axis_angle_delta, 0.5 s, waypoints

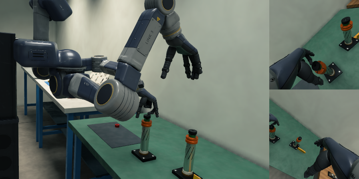R 374 -460 463, 0 0 -100, 100 0 0, 96, tips 15 -12 123, 21 106 124, 4 106 125, -13 107 122, -28 104 102. L 502 -139 217, 0 0 -100, -99 17 0, 70, tips 15 5 125, 20 -100 126, 5 -60 114, -10 -40 66, -21 -39 60. Base. Camera -160 -1034 549, 53 83 -19, 85 -53 8

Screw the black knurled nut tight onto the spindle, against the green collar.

right position: 0.1 0.0 -0.1; rotation: -0.89 0.07 0.45 0.1
left position: 0.1 0.1 -0.4; rotation: -0.01 0.97 -0.24 0.5; gripper: 9.6; thumb: 0.0 0.7 -0.2; index: 0.3 -0.5 -0.1; middle: 0.1 -4.6 1.1; ring: 0.0 0.0 0.0; little: 0.0 0.0 0.0
base: 0.0 0.0 0.0
